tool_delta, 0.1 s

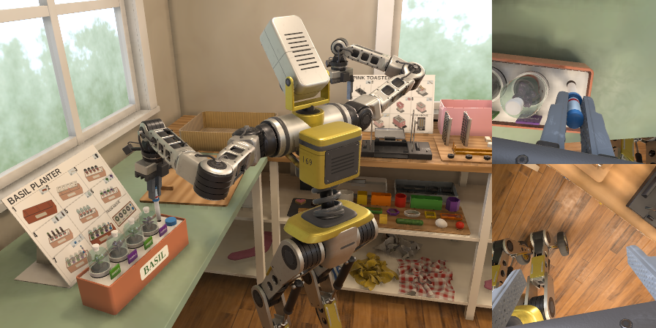R 350 466 1740, 0 100 0, 85 0 52, 110. L -311 583 1192, -12 99 8, 52 0 85, 14. Base. Camera 1583, -2 39 92, 100 6 0

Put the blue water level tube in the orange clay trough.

R500500500 L499500508500500500486
